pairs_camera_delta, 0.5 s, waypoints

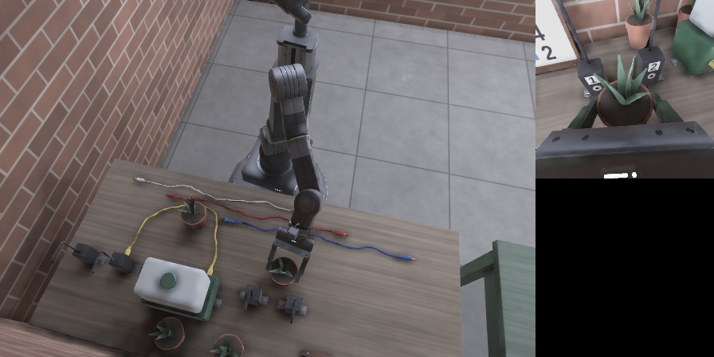R 47 279 1046, -33 93 14, -92 -35 19, 83. Base. Camera 1981, 0 -48 -88

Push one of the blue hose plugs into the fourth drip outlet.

position x=+0 y=-14 z=-1 rotation rx=+0.1 ry=+0.4 rz=-0.2 grip=-5 | base forward=+0 left=-1 turn_left=+0.0
